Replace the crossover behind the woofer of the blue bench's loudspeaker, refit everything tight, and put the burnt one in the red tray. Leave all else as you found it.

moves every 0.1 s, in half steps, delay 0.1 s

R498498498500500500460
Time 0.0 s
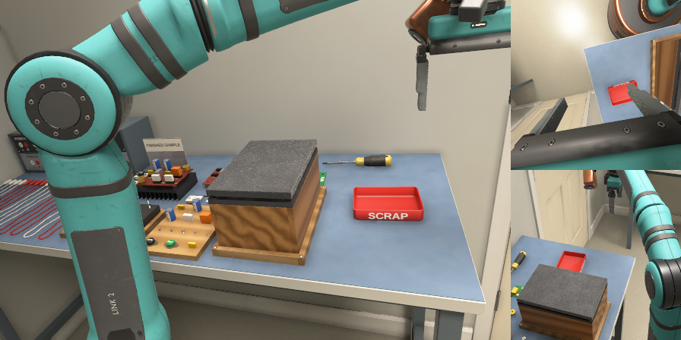C524 R575546382500600500406500533110

R496502508500502500460
R495508522500506500460
R494518550500512500466
R491532582500522500500
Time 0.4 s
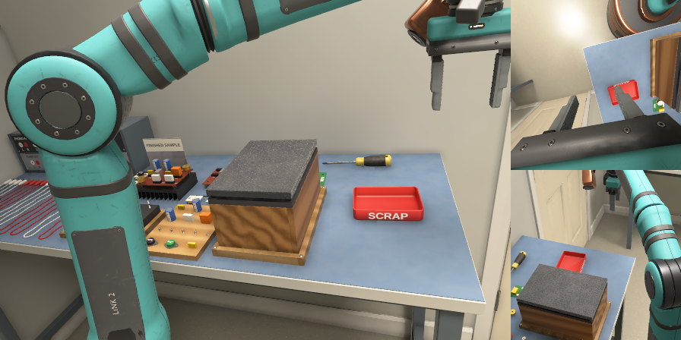C524 R575546384500600500406500534056

R488544610500532500500
R486552629500542500500
R485554637502550498500
R485556639502556498500
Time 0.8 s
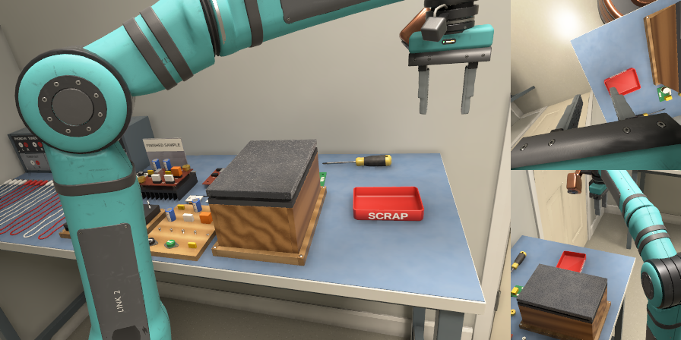C524 R574553400500600499413500549051

R485556641502560498500
R485556641502564500500
R487558643502566500500
R487558641502568500500
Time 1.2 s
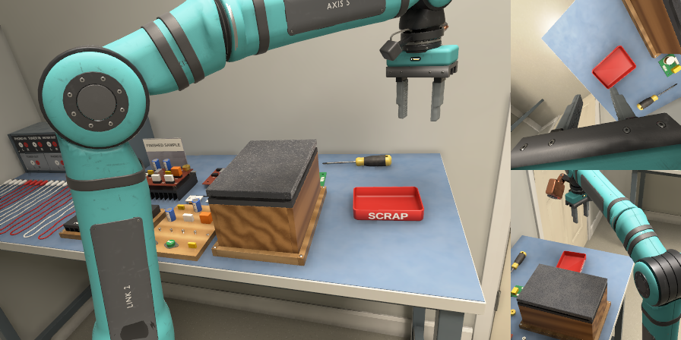C524 R573563423500600500435500576051

R485556641502570500500
R485556641500570500500
R485556641500570500500
R485556643500570500500
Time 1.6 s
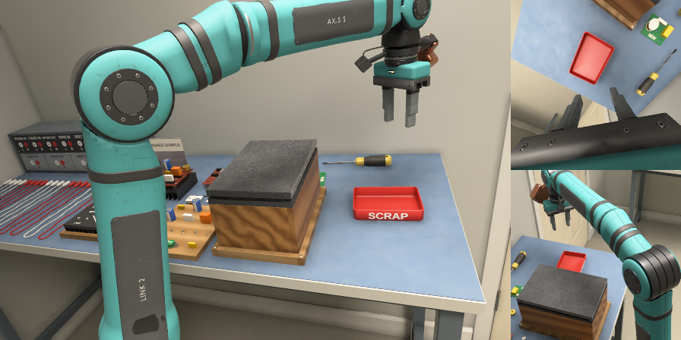C524 R571570442500600500462500592051

R485558643502568500500
R485556641502566500500
R487556641502562498500
R487556641502558500500
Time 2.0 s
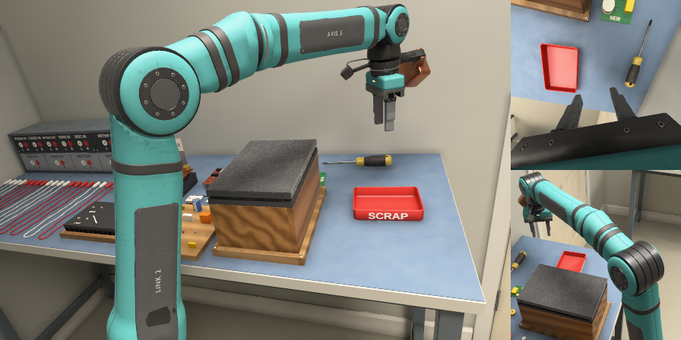C524 R570579463500600500496500600051

R487558641500554500500
R485558639502548500500
R486560623500540500500
R489564596502530500500
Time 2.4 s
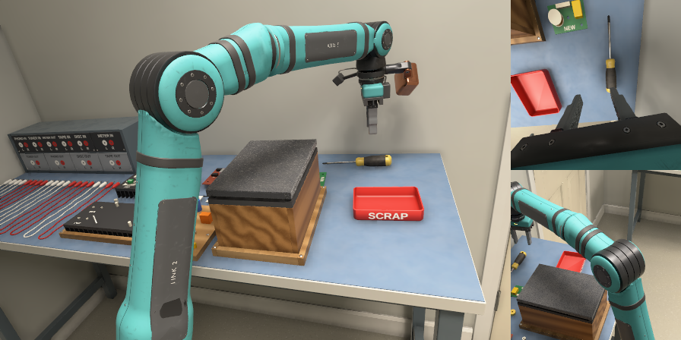C524 R569588484500600500523500597051

R492562566
R495558538
R495542518500504500500
R496524506
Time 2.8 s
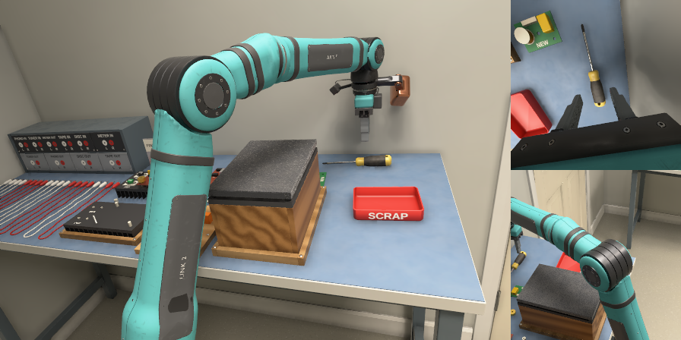C524 R568598494500600500533500594051

hold
hold
hold
hold
hold
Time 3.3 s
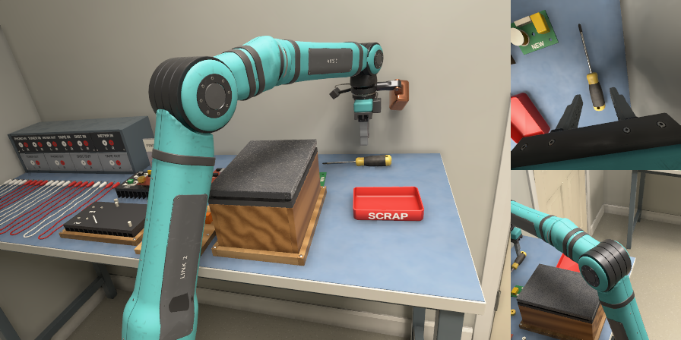C524 R568600495500600500534500594051

hold
hold
hold
hold
R496496498
R496494498
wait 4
R506512494
R516528487
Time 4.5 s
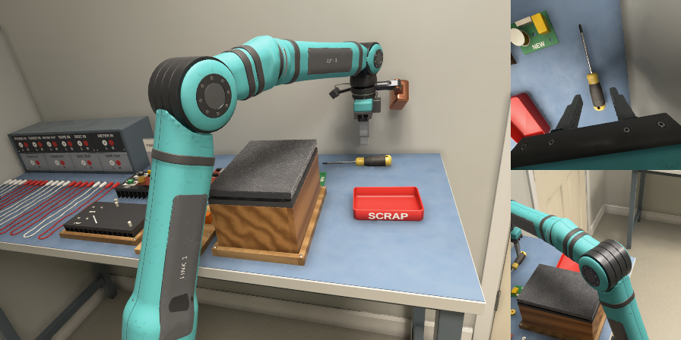C524 R568600495500600500534500594051

R529552479500500498500
R537568477
R531574479
R520570487
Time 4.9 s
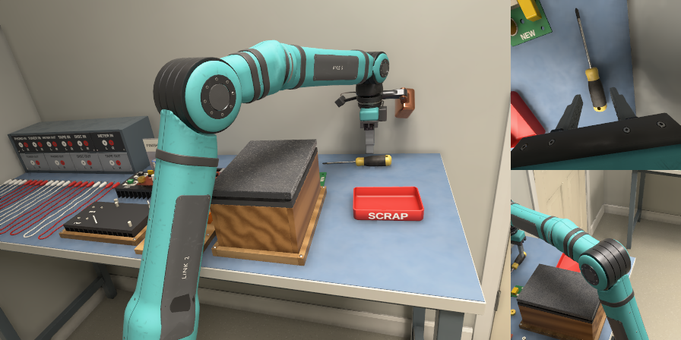C524 R572607492500600500534500594051

R508558492
R502544496
hold
R500514498
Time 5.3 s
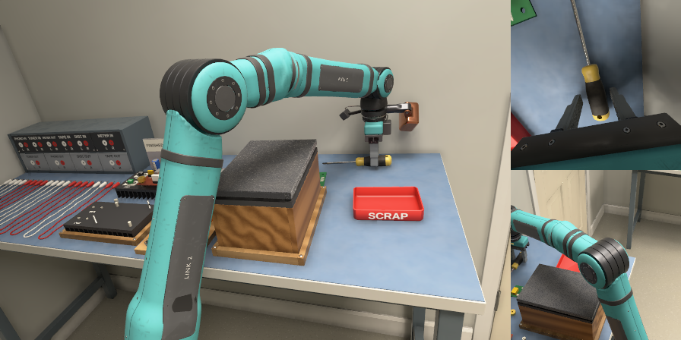C524 R574617491500600500534500594051

hold
hold
hold
R498496500500502500460
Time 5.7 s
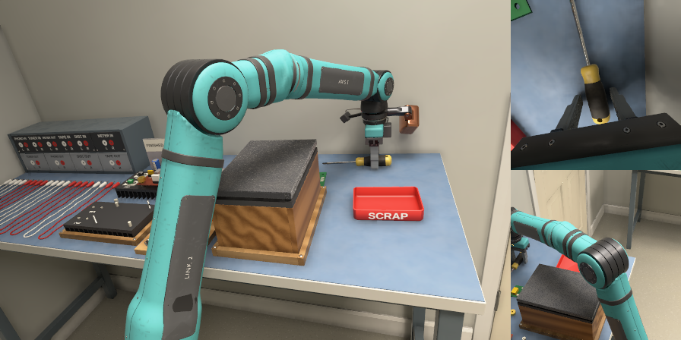C524 R574618491500600500534500594051

R498496500500502500460
R498496500500502500460
R498496498500500500467
hold
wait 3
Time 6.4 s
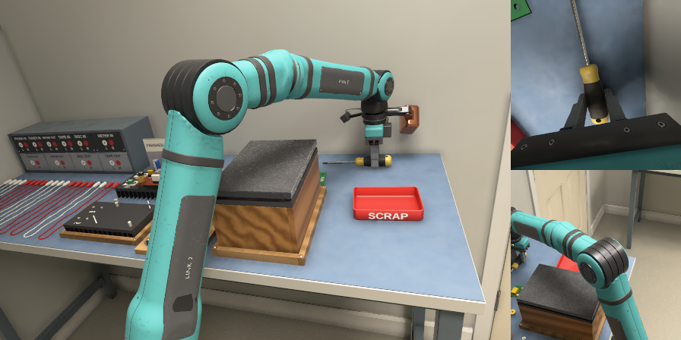C524 R574618491500600500534500594033

R496482496
R496468490
R491456464502506500500
R488452432502512500500
R483456397502522500500
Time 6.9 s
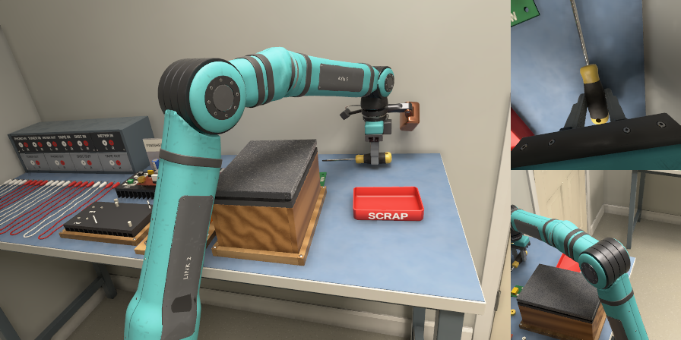C524 R574614487500600500536500593033

R478462371500528500500
R475468357500534500500
R475470349498538500500
R475472347498542500500
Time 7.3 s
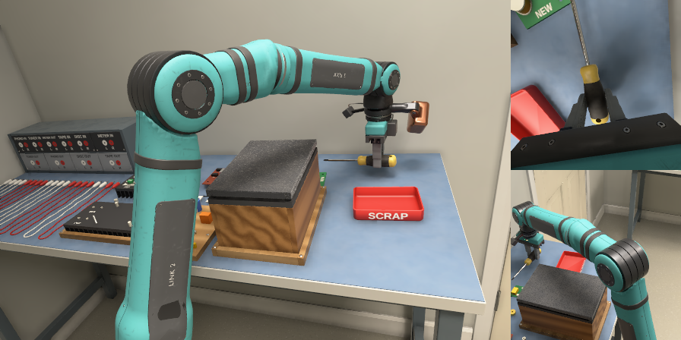C524 R571609471500600501548499588033

R473472347498546500500
R473472347500550500500
R473470345500552500500
R473470345500552500500
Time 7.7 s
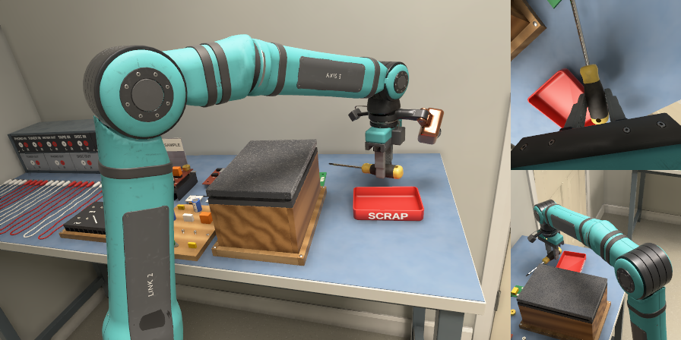C524 R567606448500600501567499574033

R475470345498554500500
R475472347498554500500
R475472347498556500500
R475472347498556500500
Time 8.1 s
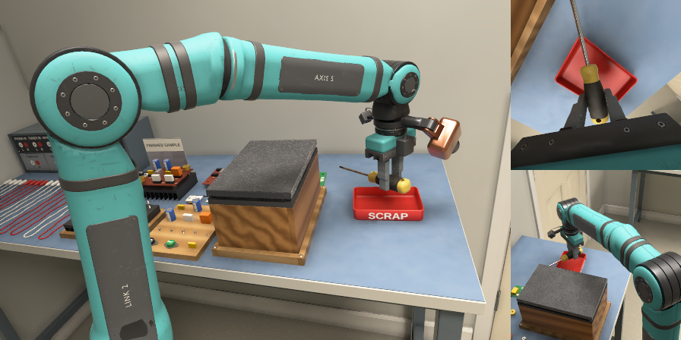C524 R562601423501600501587499550033

R473470345500556500500
R475470345500556500500
R475472345500554500500
R475472345498552500500
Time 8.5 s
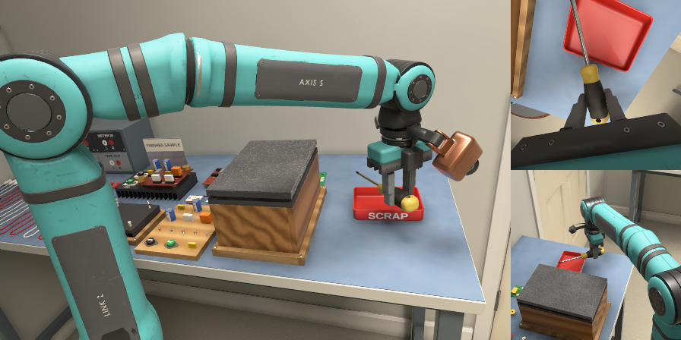C524 R558597400501600501597499523033

R475474349498552500500
R477486359498550500500
R484504374498548500500
R495544414498544500500
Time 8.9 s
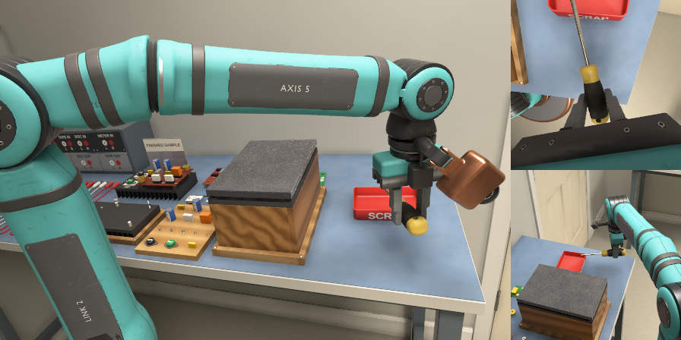C524 R555595381501600501600499500033

R508578454498540500500
R516596487498532500500
R516596505500524500500
R510578510
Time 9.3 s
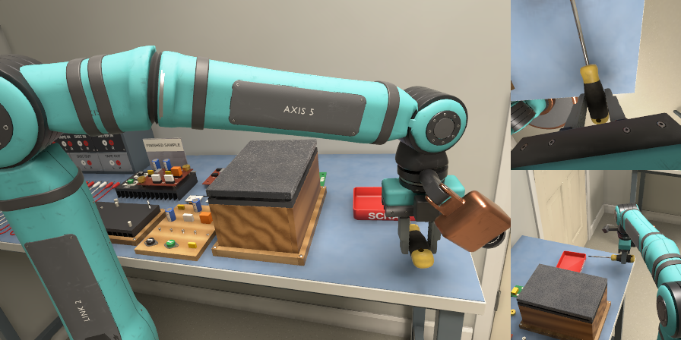C524 R556608374500600500598500479033

R504560508
R500544504
R498534500500502500500
R498522500
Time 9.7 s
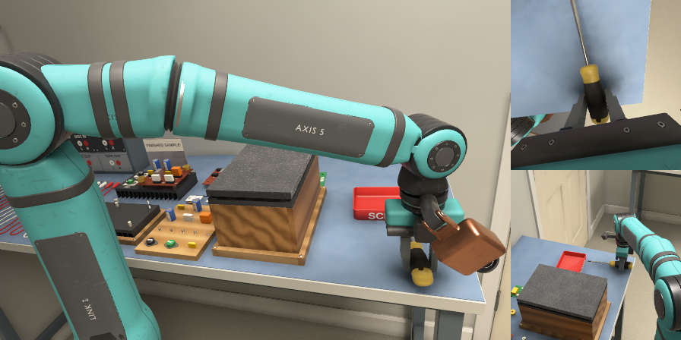C524 R557616375500600500597500476032

hold
hold
hold
hold
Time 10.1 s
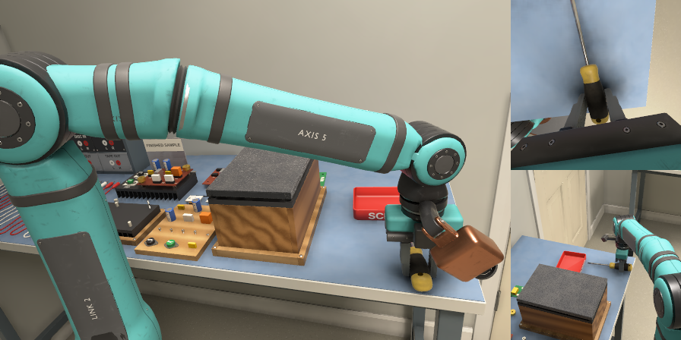C524 R557618375500600500597500475032

R498498498500500500518
hold
hold
hold
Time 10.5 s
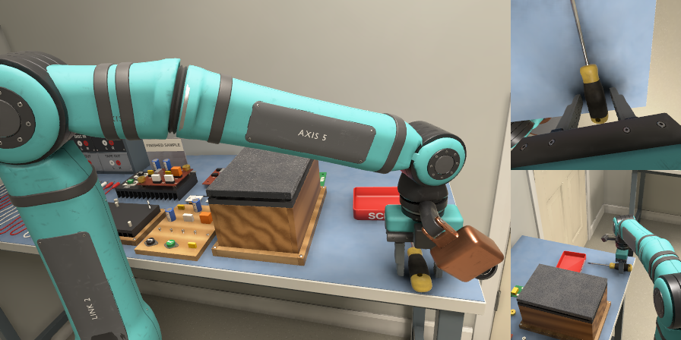C524 R557618375500600500597500475050

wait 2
R498480498
R498460500500500498540
R498428502
R494404512500498500500
R485392537500490500500
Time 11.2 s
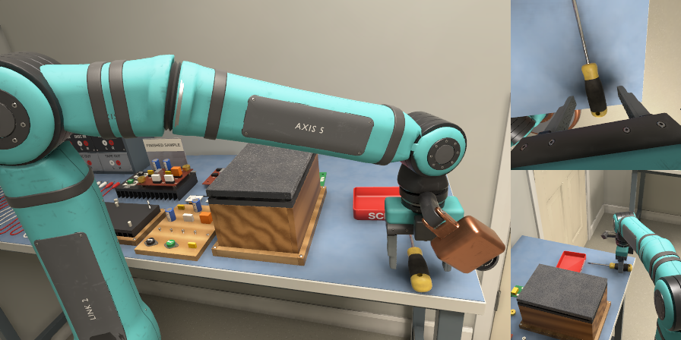C524 R557610375501600499597499475090

R476388565500482500500
R467392591502474500500
R464394607502466500500
R462398615502460500500
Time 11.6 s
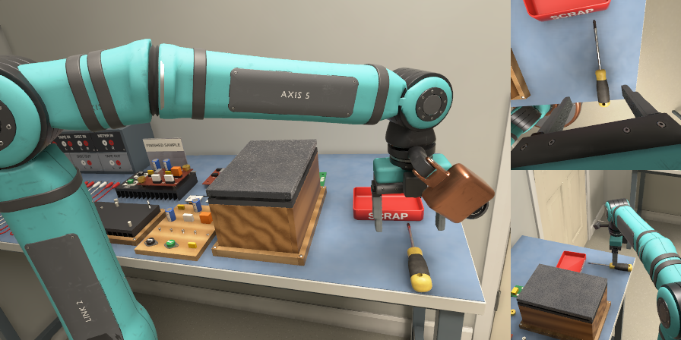C524 R554596384501600499599499484090

R460400619500456500500
R458406623500452500500
R456412628500448500500
R454422632502444502500
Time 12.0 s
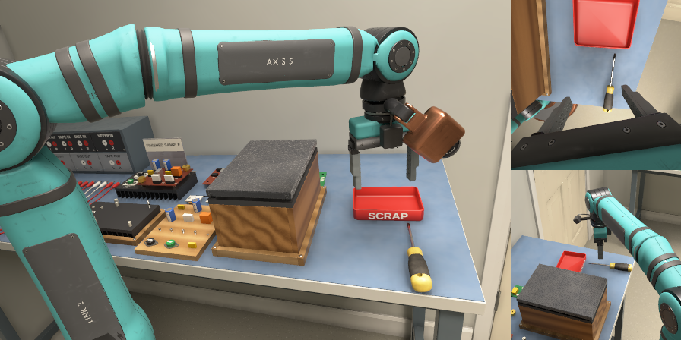C524 R549582402501600499600499506090

R454432636502440502500
R453444640502438502500
R453456646502438500500
R451468648502438500500
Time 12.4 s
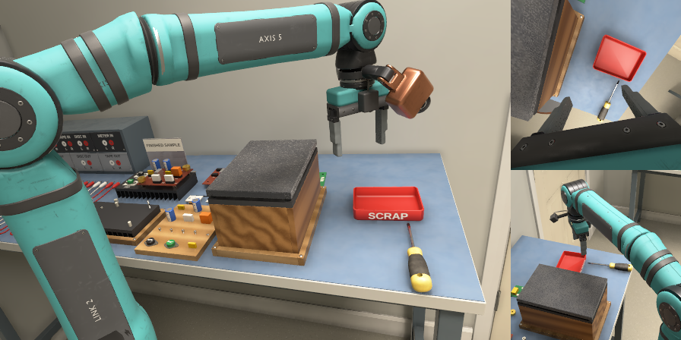C524 R543571425500600499592500539090

R451478650502438500500
R449486652502438500500
R449492652500440502500
R449498654500442502500
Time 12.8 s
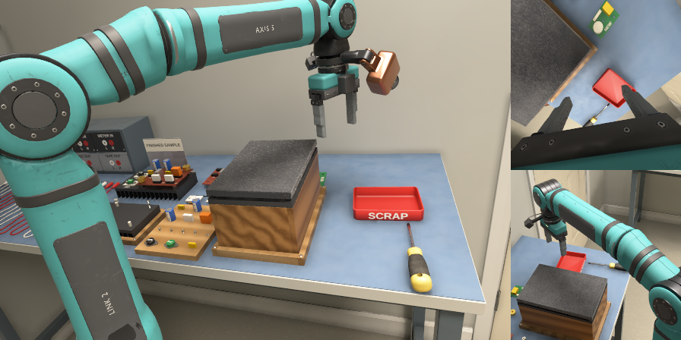C524 R536569447501600499575500566090

R449502652502444502500
R451512650502444500500
R453530640502444500500
R462564613502446500500
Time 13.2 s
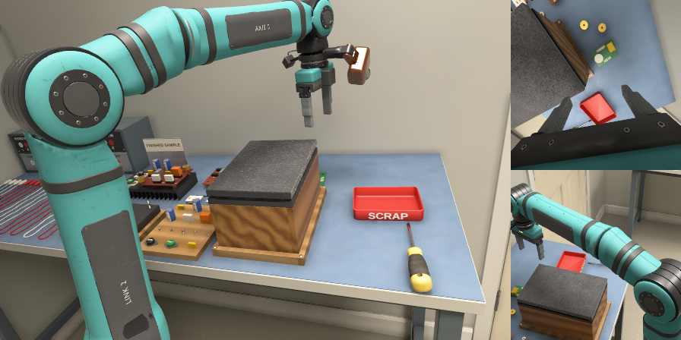C524 R530570470501600499553500585090

R473600581502450502500
R484624547502456502500
R493634522502464500500
R496622508502476500500
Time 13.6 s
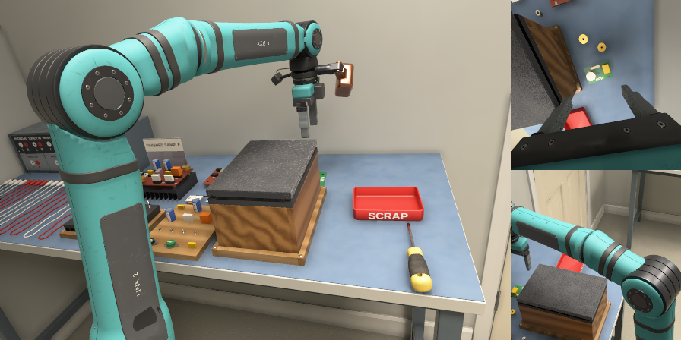C524 R527583480500600500534500594090

R498602502
R498580498
R498562498
R498542498
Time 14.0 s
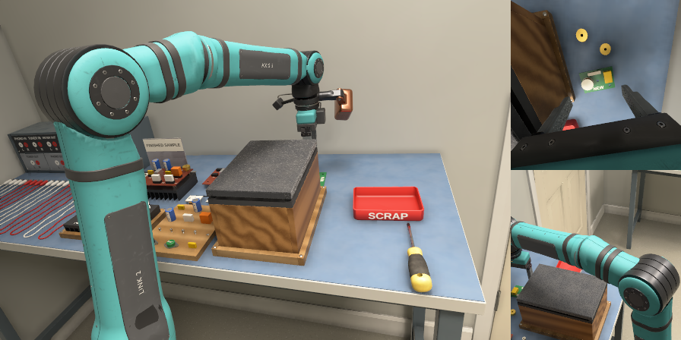C524 R527600480500600500526500597090

hold
hold
hold
hold
